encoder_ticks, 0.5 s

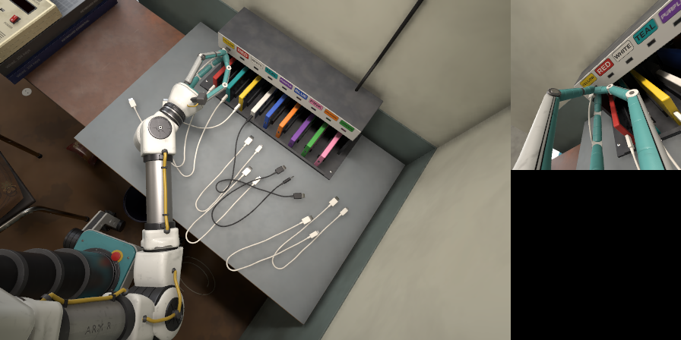R joints 2 25 -18 109 135 39 49, 677 -260 147, 98 -21 -5, -11 -28 -95, 0, tips 0 -7 199, 2 0 197, -6 8 199. Torso joints 464. Base. Camera 180 -464 841, 32 3 -95, 33 -94 8
2069,2328,1847,3291,3580,2493,2609,0,0,-7,199,2,0,197,-6,8,199,464,0,0,2048

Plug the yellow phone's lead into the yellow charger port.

2079,2335,1833,3293,3584,2517,2565,0,0,1,196,-5,-3,194,3,-2,194,464,0,0,2048
